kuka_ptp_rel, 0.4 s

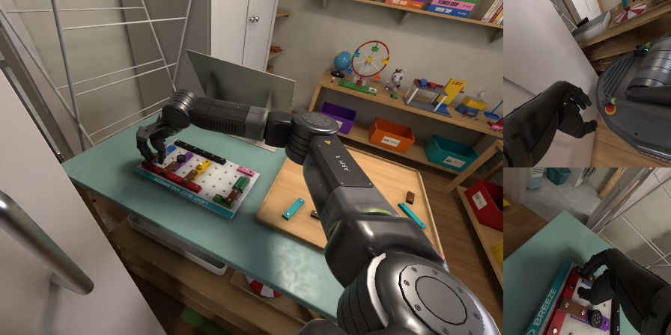R joints 97 45 -88 79 75 -51 19, 668 -239 805, 3 1 -100, 94 33 3, 28, tips 15 25 125, 23 67 125, 7 68 125, -10 40 66, -21 39 59. L joints -54 23 1 96 128 -27 -127, 23 255 439, 5 -17 -98, -84 53 -13, 31, tips 15 -23 124, 21 -70 126, 4 -70 125, -12 -71 122, -28 -73 109. Torso joints 160. Base. Head -45 34. Camera 150 -62 1245, 47 -59 -66, -69 -71 14

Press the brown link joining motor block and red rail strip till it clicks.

R: PTP_REL {A1 2.95, A2 5.97, A3 1.48, A4 7.69, A5 -1.15, A6 -4.94, A7 4.84}
R: GRIP(31.5)
R: SET_index({index_x 0.3, index_y -1.6, index_z -0.3})
R: SET_middle({middle_x -0.9, middle_y -1.2, middle_z -0.6})
L: PTP_REL {A1 0.00, A2 -0.27, A3 0.15, A4 -0.24, A5 0.06, A6 -0.31, A7 -0.36}
L: GRIP(31.0)
